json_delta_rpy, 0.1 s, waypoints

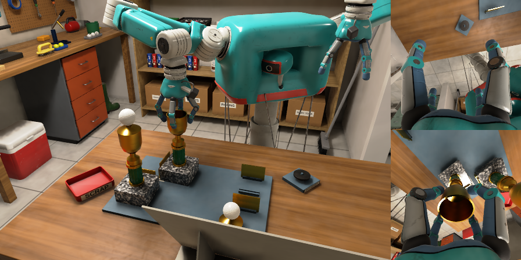R 306 -463 209, 0 -1 -100, -44 -90 1, 60, tips 0 -37 123, 37 0 122, 0 37 123, -37 0 123. L 418 -19 348, 0 0 -100, 0 -100 0, 126, tips 0 73 123, 73 0 123, 0 -73 123, -73 0 123. Camera 1047 -614 586, -84 23 -48, 28 96 -2

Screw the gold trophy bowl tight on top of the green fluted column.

{"right": {"position": {"x": 0.1, "y": -0.3, "z": 1.1}, "rotation": {"roll": 0.0, "pitch": 0.6, "yaw": 51.6}, "grip": 0.54, "thumb": {"thumb_x": 0.0, "thumb_y": -3.3, "thumb_z": 0.0}, "index": {"index_x": 3.0, "index_y": 0.0, "index_z": 0.0}, "middle": {"middle_x": 0.0, "middle_y": 2.9, "middle_z": 0.0}, "ring": {"ring_x": -2.9, "ring_y": 0.0, "ring_z": 0.0}}, "left": {"position": {"x": -0.2, "y": 0.3, "z": -0.6}}}
